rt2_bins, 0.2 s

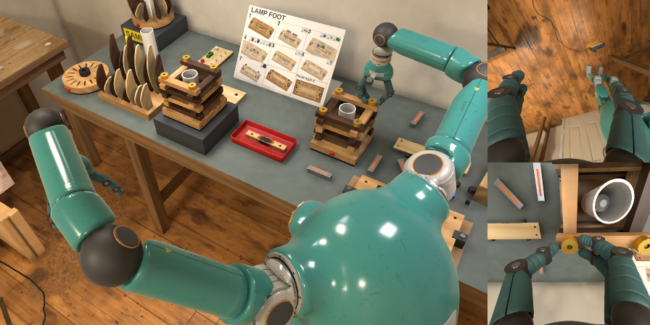R 447 -484 187, -1 0 -100, 90 44 -1, 29, tips 0 -23 145, 12 23 146, -12 23 146. L 401 457 358, 0 -1 -100, 0 -100 1, 126, tips 0 75 145, 12 -74 147, -12 -74 147. Base. Camera -316 449 1112, 60 -34 -73, -53 -84 -5

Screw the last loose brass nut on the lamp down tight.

0 128 128 128 128 128 213 196 128 128 128 128 128 128 128 128 128 128 128 128 128 128 128 0 128 128 128 128 128 128 128 128 128 128 128 128
